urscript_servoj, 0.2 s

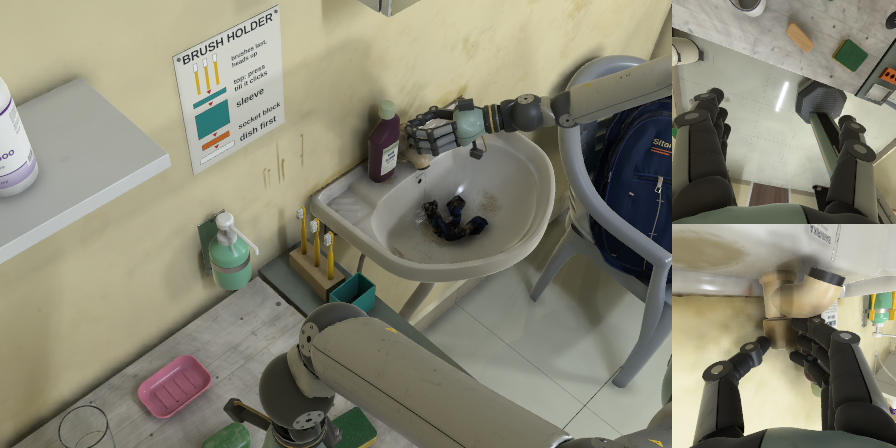R joints 74 64 -115 81 22 8 -4, 717 -375 176, 85 43 -31, -45 89 0, 30, tips 0 -26 145, 23 17 147, 0 22 147, -23 13 146. L joints -19 133 9 109 -62 33 -142, 458 445 339, 0 0 -100, 0 -100 0, 126, tips 0 76 145, 23 -74 147, 0 -74 147, -23 -74 147. Torso joints 860. Base. Camera 232 756 1259, 34 -57 -75, -85 -53 1
servoj([1.2934, 1.1257, -2.0153, 1.4201, 0.3880, 0.1346, -0.0658]) # right
rq_move(195) # right
set_thumb([0.000, -0.026, 0.145]) # right
set_index([0.023, 0.017, 0.147]) # right
set_middle([0.000, 0.022, 0.147]) # right
set_ring([-0.023, 0.013, 0.146]) # right
servoj([-0.3233, 2.3173, 0.1628, 1.8978, -1.0768, 0.5777, -2.4765]) # left
rq_move(0) # left
set_thumb([0.000, 0.076, 0.145]) # left
set_index([0.023, -0.074, 0.147]) # left
set_middle([0.000, -0.074, 0.147]) # left
set_ring([-0.023, -0.074, 0.147]) # left
set_torso([0.860])
set_base([0.000, 0.000, 0.0000])

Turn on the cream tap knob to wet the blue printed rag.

servoj([1.2877, 1.1023, -2.0097, 1.3831, 0.3936, 0.1556, -0.0611]) # right
rq_move(198) # right
set_thumb([0.000, -0.025, 0.145]) # right
set_index([0.023, 0.016, 0.146]) # right
set_ring([-0.023, 0.008, 0.146]) # right
servoj([-0.3312, 2.3206, 0.1657, 1.8913, -1.0744, 0.5800, -2.4772]) # left
set_base([0.000, 0.000, 0.0001])
